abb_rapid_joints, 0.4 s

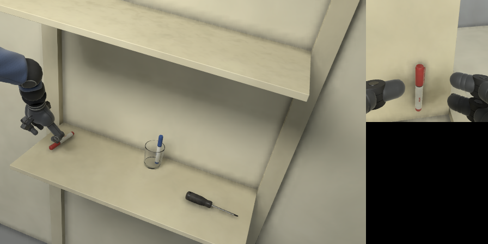R joints 121 -4 132 94 38 11 140, 866 -606 83, 30 -17 -94, 77 62 13, 55, tips 0 -40 164, 15 38 166, -15 38 165. Torso joints 688. Camera -308 -455 940, 71 -46 -53, -44 -88 17
MoveAbsJ [121.5,-3.8,131.9,94.0,38.1,10.9,139.6], vmax, fine, tool0;
g_MoveTo 55.3;
Set_thumb [0.0,-39.6,163.8];
Set_index [15.2,38.3,165.7];
Set_middle [-15.2,38.1,165.2];
Set_torso [688.1];

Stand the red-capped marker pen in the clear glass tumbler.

MoveAbsJ [120.4,-3.0,132.1,92.8,37.9,10.6,139.6], vmax, fine, tool0;
g_MoveTo 37.4;
Set_thumb [0.0,-32.6,159.8];
Set_index [15.2,31.6,162.5];
Set_middle [-15.2,31.0,162.1];
